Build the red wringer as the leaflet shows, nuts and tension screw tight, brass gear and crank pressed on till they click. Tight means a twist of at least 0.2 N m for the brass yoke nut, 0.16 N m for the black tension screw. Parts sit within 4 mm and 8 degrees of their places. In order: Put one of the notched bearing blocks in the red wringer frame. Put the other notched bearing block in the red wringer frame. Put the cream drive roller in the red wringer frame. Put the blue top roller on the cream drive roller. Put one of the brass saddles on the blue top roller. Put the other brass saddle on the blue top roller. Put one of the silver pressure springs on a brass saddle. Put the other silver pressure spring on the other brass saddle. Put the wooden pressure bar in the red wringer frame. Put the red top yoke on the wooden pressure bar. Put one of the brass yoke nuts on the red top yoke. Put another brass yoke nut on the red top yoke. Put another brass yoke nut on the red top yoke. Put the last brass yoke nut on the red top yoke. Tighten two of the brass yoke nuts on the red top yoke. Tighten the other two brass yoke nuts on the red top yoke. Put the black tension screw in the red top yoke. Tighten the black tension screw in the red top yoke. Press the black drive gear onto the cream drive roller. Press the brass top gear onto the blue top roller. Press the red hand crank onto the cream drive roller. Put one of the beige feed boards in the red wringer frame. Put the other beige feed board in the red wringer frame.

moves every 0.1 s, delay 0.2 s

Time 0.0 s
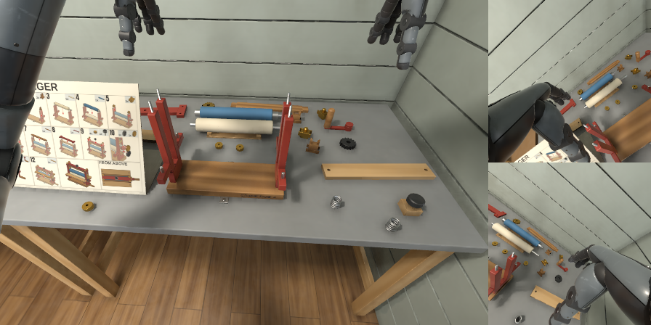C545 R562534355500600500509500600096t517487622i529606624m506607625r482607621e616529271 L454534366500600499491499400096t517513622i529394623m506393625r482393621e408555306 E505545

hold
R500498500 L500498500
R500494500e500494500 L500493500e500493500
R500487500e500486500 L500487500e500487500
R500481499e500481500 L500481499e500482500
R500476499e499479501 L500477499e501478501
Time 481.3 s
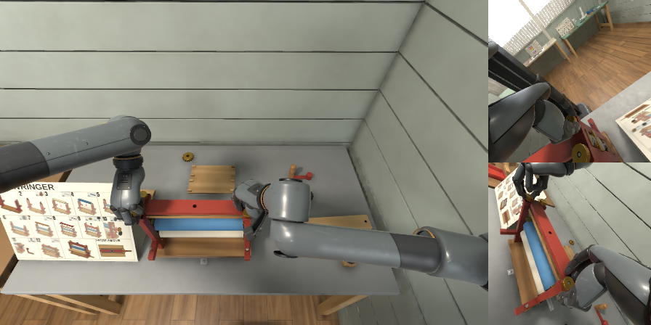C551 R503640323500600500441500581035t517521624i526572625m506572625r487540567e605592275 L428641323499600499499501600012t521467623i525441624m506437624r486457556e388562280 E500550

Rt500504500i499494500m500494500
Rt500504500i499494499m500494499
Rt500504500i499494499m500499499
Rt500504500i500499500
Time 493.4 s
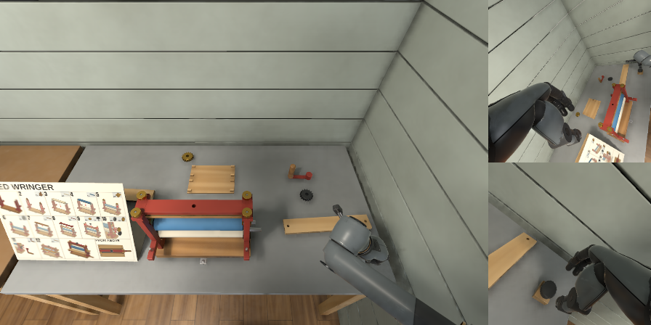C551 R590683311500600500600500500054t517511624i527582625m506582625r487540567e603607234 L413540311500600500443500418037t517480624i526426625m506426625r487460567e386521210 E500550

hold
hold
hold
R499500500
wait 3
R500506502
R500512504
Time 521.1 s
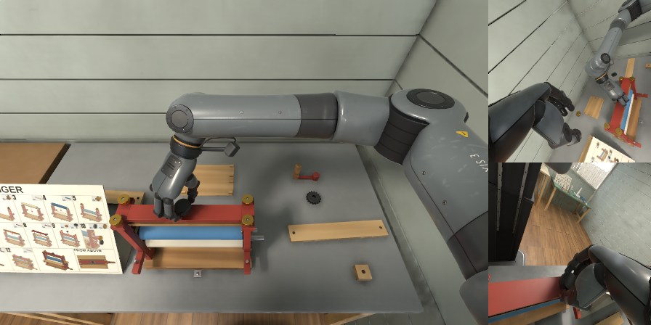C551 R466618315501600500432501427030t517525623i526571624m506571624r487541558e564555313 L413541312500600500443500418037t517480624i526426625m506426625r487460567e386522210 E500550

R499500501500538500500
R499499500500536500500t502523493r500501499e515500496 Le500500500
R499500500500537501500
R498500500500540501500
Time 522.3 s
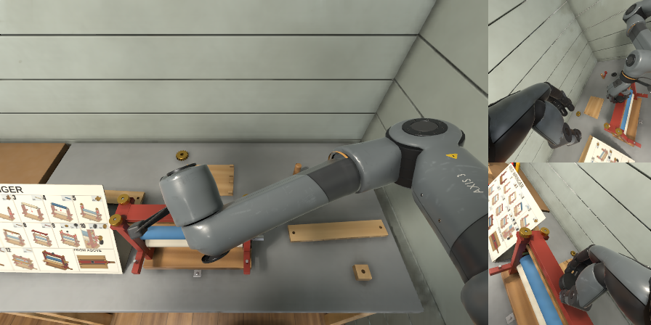C550 R465618315499600500465500594030t516524623i526571624m506571624r486543557e563569310 L413540312500600500443500418037t517480624i526426625m506426625r487460567e385522210 E500550

R499499501
hold
hold
Rt504518495i499492498m500492497
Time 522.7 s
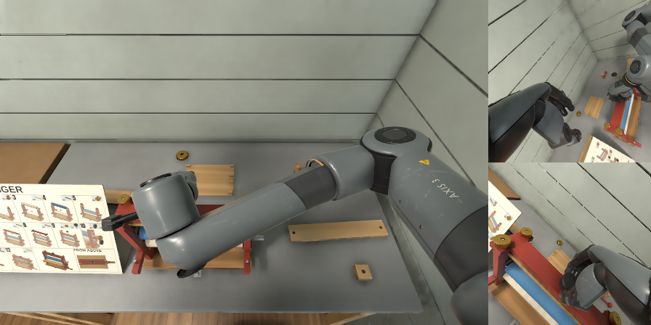C551 R465618315500600500483500599030t515524623i526571624m506571624r486543557e559570310 L413540312500600500443500418037t517480624i526426625m506426625r487460567e386521210 E500550

Rt501506499i500497500m500497500
Rt500499500i500501500m500501500
Rt500499500i500501500m500501500
Rt500499500i500502500m500502500
Rt500499500i500503500m500502500
R500500500500501500500t501494500i501506500m500506500r500499502
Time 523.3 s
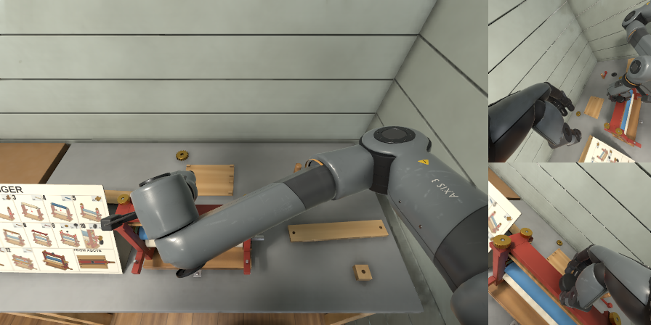C551 R465618315500600500483500599034t515522623i526572624m506573624r486543557e559570310 L413540312500600500443500418037t517480624i526426625m506426625r487460567e386521210 E500550

Rt502492500i501506500m500506500r500499505
Rm500504500r500499505
Rt501497500r500499505
Rr500499505
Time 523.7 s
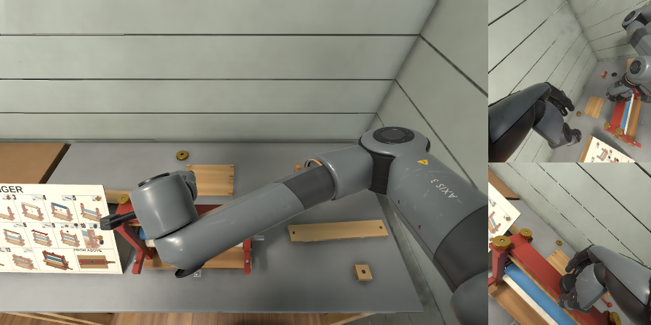C551 R465618315500600500484500599047t516515623i526578624m506579624r487542561e559570310 L413541312500600500443500418037t517480624i526426625m506426625r487460567e386521210 E500550

Rr500499505
R500500500500498500500
R500500500500489500500
R501500500500479500500
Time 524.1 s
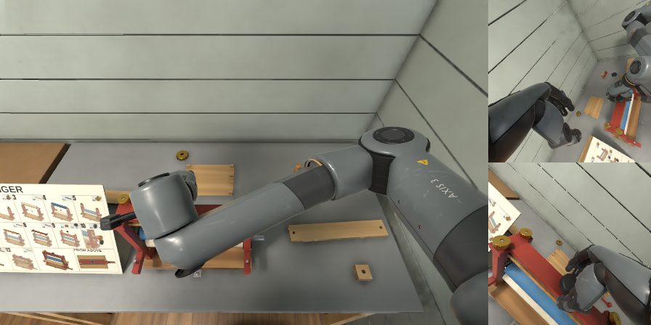C551 R465618315500600500483500599048t517514623i526579624m506579624r487540566e559570310 L413541312500600500443500418037t517480624i526426625m506426625r487460567e386521210 E500550

R502500500500467500500
R502500500500456500500e536480499
R502500500500452500500
R502499501500452500500
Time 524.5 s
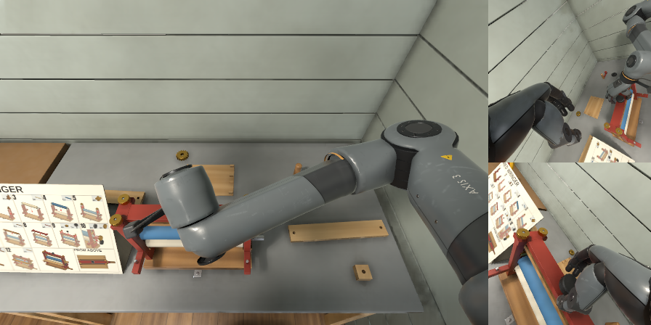C551 R465618315500600500447500585048t517514623i526579624m506579624r487540567e567567310 L413541312500600500443500418037t517480624i526426625m506426625r487460567e386521210 E500550

R501499500499452500500
R500499501499453500500
R500499502499458501500
R500499502499463501500
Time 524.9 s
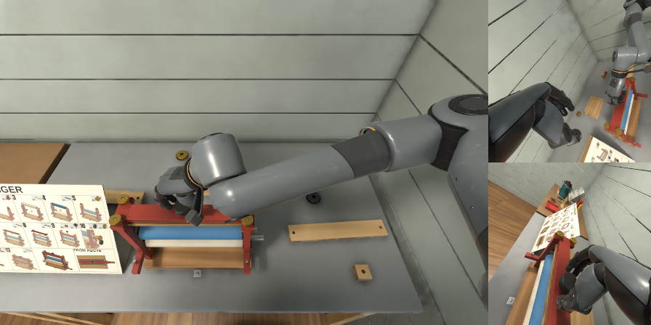C551 R466618315501600500402501518048t517514623i526579624m506579624r487540567e577552310 L413540312500600500443500418037t517480624i526426625m506426625r487460567e386521210 E500550

R500499501500464500500
R500499500500462500500e486520503
R500500499499460500500 Le500500500
R501501500499457499500
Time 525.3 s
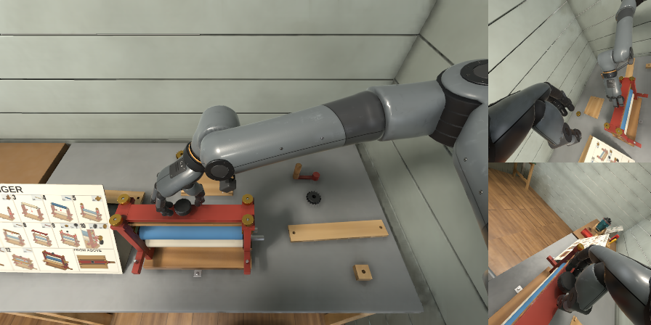C551 R466618316500600501407501462048t517514623i526579624m506579624r487540567e573549312 L413541312500600500443500418037t517480624i526426625m506426625r487460567e386522210 E500551

R500500500499454499500
R498499499499459499500
R499500499499470499500
R500499499499483499500
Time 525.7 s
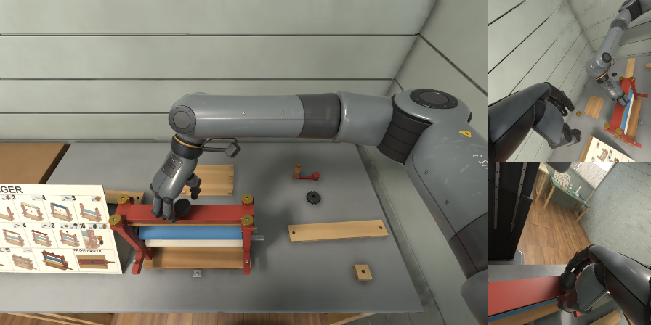C551 R466618316500600500449500414048t517514623i526579624m506579624r487540567e559557313 L413540312500600500443500418037t517480624i526426625m506426625r487460567e386521210 E500550

hold
R501500500500499500500
R501500500
R500500500t500505500i500496500m500496500
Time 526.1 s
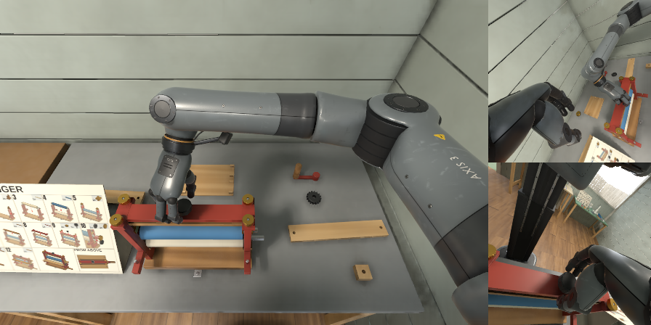C551 R466617316500600499462500407048t517514623i526579624m506579624r487540567e554558313 L413540312500600500443500418037t517480624i526426625m506426625r487460567e386521210 E500550

Rt500510500i499490500m500490500
Rt500503500i500499500m500499500
Rt501510499i500496500m500496499r500500498
Rt502517497i500493499m500494498r500500497
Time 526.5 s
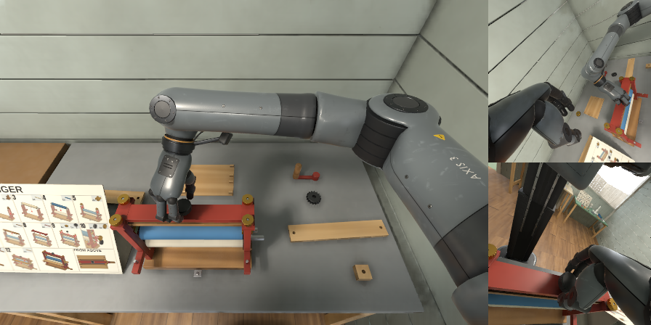C551 R466618316500600499462499407036t517521623i526573625m506572624r487540567e554558313 L413540312500600500443500418037t517480624i526426625m506426625r487460567e386521210 E500550

Rt502526493i499486497m500487496
Rm500490497r500500497
Rt502523493i499486497m500488497r500500497
hold
Rm500489497r500500497
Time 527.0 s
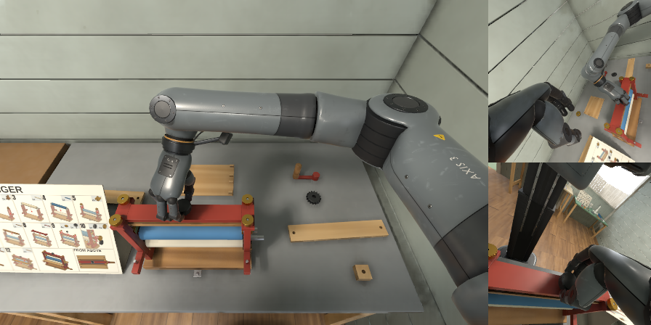C551 R466618316500600499462499407030t517525623i526572624m506571623r487540564e554558313 L413540312500600500443500418037t517480624i526426625m506426625r487460567e386521210 E500550

R500500500501504500500
R500500500500513500500e511495501
R500500500500525500500r500501497
R500501500500537500500
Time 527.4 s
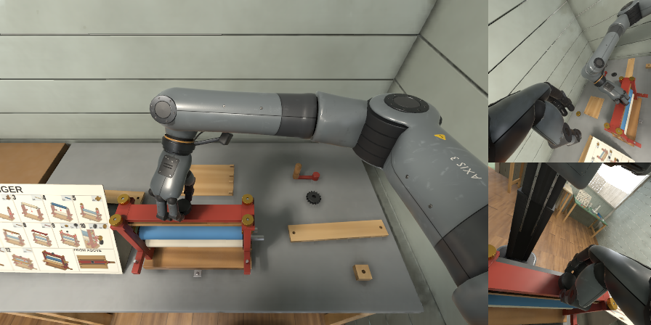C551 R466618316500600500458500409029t517525623i526571624m506570624r487540560e557557313 L413540312500600500443500418037t517480624i526426625m506426625r487460567e386522210 E500550

R500500500500544500500
R500500500501544500500e531482496
R499500500501543500500i499488497r500501499
R499500500500540501500
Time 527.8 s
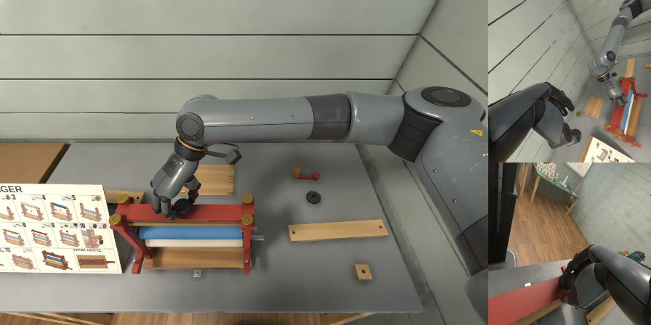C550 R466617315501600500420501440029t516525623i526571624m506570624r487541557e568554313 L413540312500600500443500418037t517480624i526426625m506426625r487460567e385521210 E500550

R499500500499538501500e516502495 Le500500501
R499500500500539501500t503522493m500491497r500501500
R498500500500543501500
R498500500500546500500
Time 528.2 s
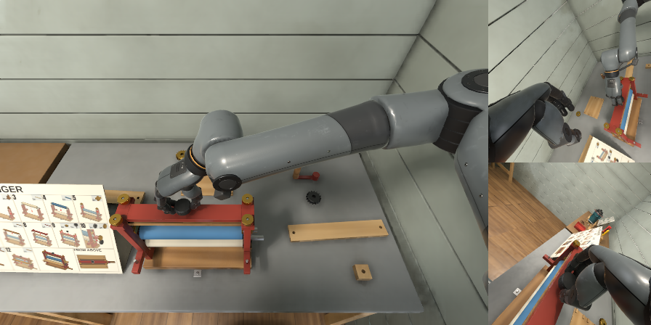C550 R466618315501600500400501497029t516525623i526571624m506570624r486542556e577549311 L413540312500600500443500418037t517480624i526426625m506426625r487460567e386521211 E500550

R498500500500548500500
R497500500501549500500
R497500500501549500500e465522503
R497500501501545500500
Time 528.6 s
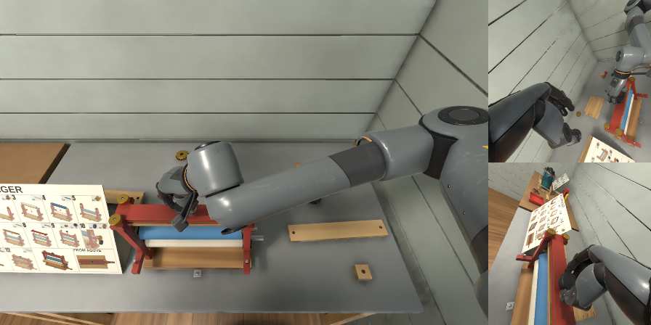C551 R466618315500600499421501561030t516524623i526571624m506570624r486543556e576562310 L413540312500600500443500418037t517480624i526426625m506426625r487460567e385521210 E500550

R497499501500535499500
R498499501500524499500t505524493i499490498
R498499501501512499500
hold
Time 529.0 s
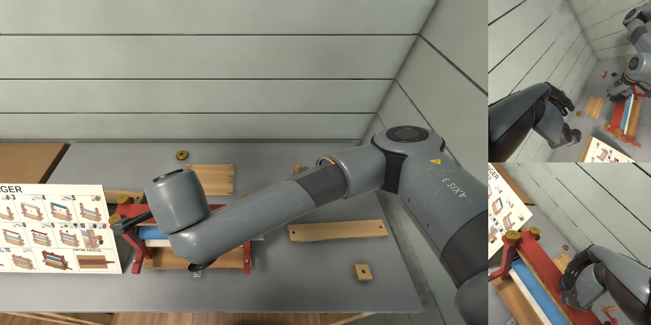C551 R465618315500600499477500597030t515524623i526570624m506570624r486543556e560571310 L413540312500600500443500418037t517480624i526426625m506426625r487460567e385521210 E500550

Rt506523493
hold
Rt504514497i499494499m500494499
Rt500502500i500499500m500499500
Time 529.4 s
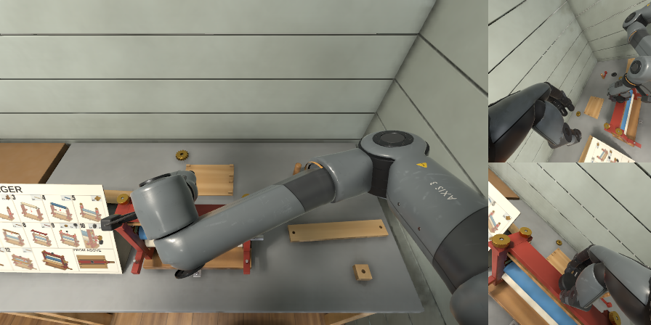C551 R465618315500600500483500599030t515524623i526570625m506570624r486543556e559572310 L413540312500600500443500418037t517480624i526426625m506426625r487460567e385521210 E500550

Rt499499500i500501500m500501500
Rt500499500i500501500m500502500
R499500500t500499500i500502500m500502500
Rt501499500i500503500m500503500
Rt501493500i501507500m500507500r500499503
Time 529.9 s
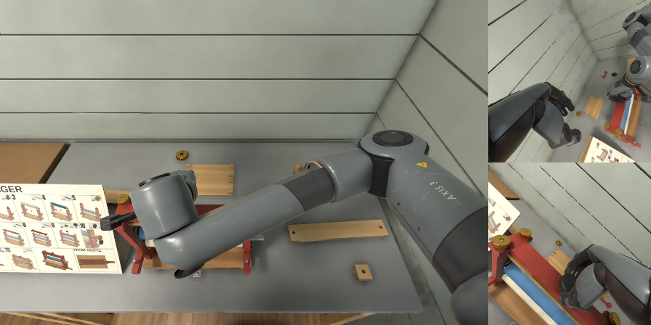C551 R465617315500600501483499599034t514521623i526571625m506572624r486543556e559572310 L413540312500600500443500418037t517480624i526426625m506426625r487460567e386521210 E500550

Rt502492500r500498506
Rt501494500m500504500r500497507
Rt501498500r500498506
Rr500499504
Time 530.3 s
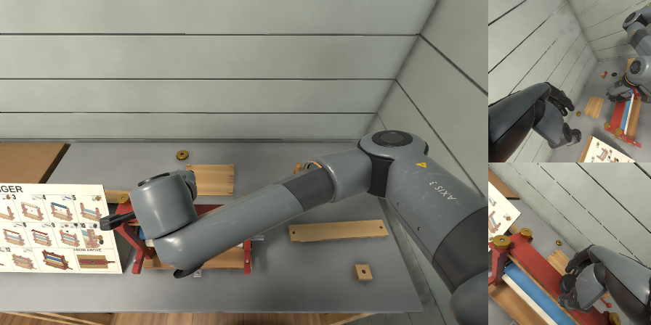C551 R465617315500600500483500599047t516515623i526578625m506578624r487541560e559572310 L413540312500600500443500418037t517480624i526426625m506426625r487460567e386521210 E500550

Rr500500503
R500500500499496500500
R500500500500487500500
R501500500500475500500e523487502
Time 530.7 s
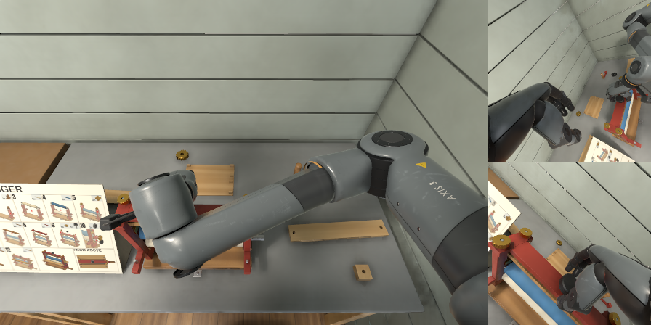C551 R465617315500600500483500598048t516514623i526579625m506579624r487540566e559572310 L413540312500600500443500418037t517480624i526426625m506426625r487460567e386521210 E500550

R502500500500463500500
R502500500500455500500
R502500500499452500500e533476498
R502500501499452501500
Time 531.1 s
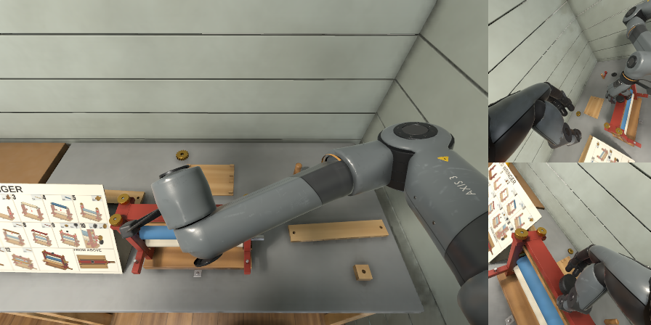C551 R465618315501600500450500586048t516514623i526579625m506579624r487540566e568567310 L413540312500600500443500418037t517480624i526426625m506426625r487460567e386521210 E500550

R501499501499454501500
R500499501499456500500
R500499502500459500500
R500499502500462501500
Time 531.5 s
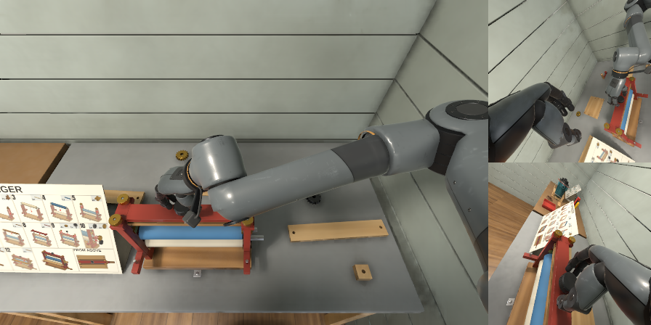C551 R466618315501600500403501523048t517514623i526579625m506579624r487540566e577552310 L413540312500600500443500418037t517480624i526426625m506426625r487460567e385521210 E500550

R500499501499462500500e487499504
R500499500499461500500e485524503
R500499499499459500500
R500500500499456499500
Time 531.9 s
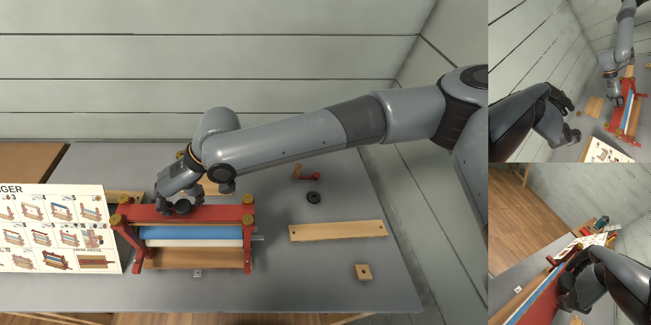C551 R466618316501600501406501465048t517514623i526579625m506579624r487540566e572551312 L413540312500600500443500418037t517480624i526426625m506426625r487460567e386521210 E500550

R499500500499455499500
R499499499499462500500
R499499499499473499500
R500500499500486499500
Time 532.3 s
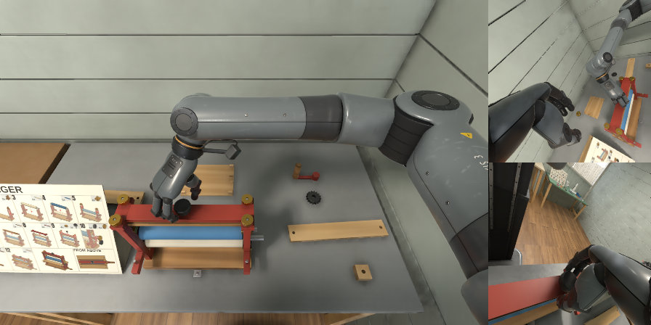C551 R466618316500600501441500420048t517514623i526579625m506579624r487540566e561557313 L413540312500600500443500418037t517480624i526426625m506426625r487460567e385521210 E500550

hold
hold
Rt500501500i500499500
Rt500506500i499494500m500494500
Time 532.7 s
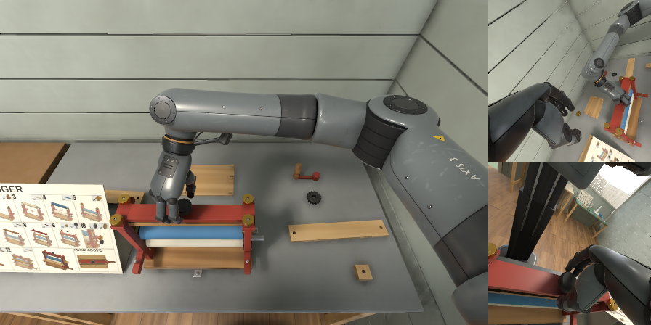C551 R466618316500600500463500407048t517514623i526579625m506579624r487540566e555558313 L413540312500600500443500418037t517480624i526426625m506426625r487460567e386521210 E500550

Rt500512500i499489500m500489500
Rt500505500i500498500m500498500
Rt501512498i500495499m500496499r500500498
Rt502518495i499492497m500494497r500500497
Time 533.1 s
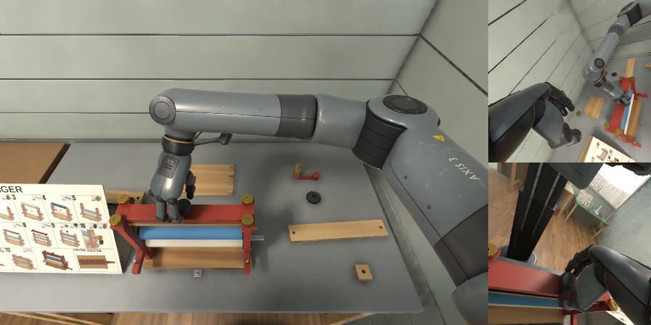C551 R466618316500600500463500407035t516521623i526573625m506572624r487540566e554558313 L413540312500600500443500418037t517480624i526426625m506426625r487460567e386521210 E500550

Rt502523493i499488497m500490496
Rt502521494m500491497r500500497
Rt503522494i499486497m500489497r500500497
R500499499500507500500t502514497i499490499m500493499e505496501
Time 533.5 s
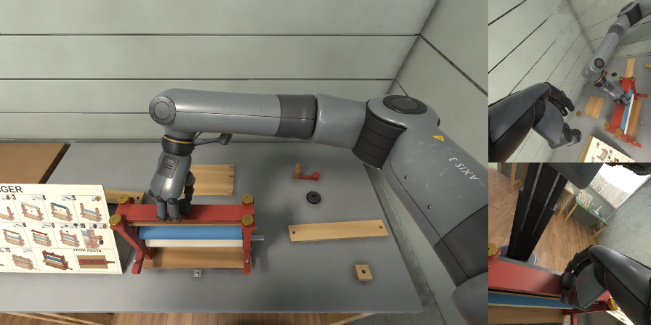C551 R466618316500600500463500407030t516525622i526573624m506571623r487540564e554558313 L413540312500600500443500418037t517480624i526426625m506426625r487460567e386521210 E500550

R500499499500517500500r500500497
R501500500500529500500
R501500500500540500500t502516496r500501497e535491498
R500500500500545501500t502517496i499490498
